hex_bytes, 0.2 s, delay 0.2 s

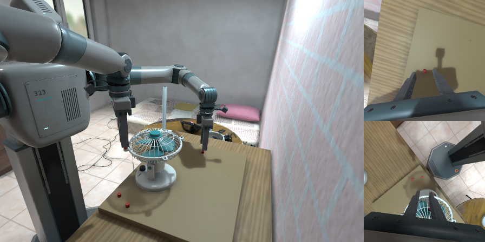R -188 363 623, 0 100 0, -38 0 92, 30. L 127 533 900, 0 100 0, 5 0 -100, 56. Base. Camera 611, 1 41 91, 100 -3 0

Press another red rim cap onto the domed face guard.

81E711A867EF804890C49800800800800800800908800800800
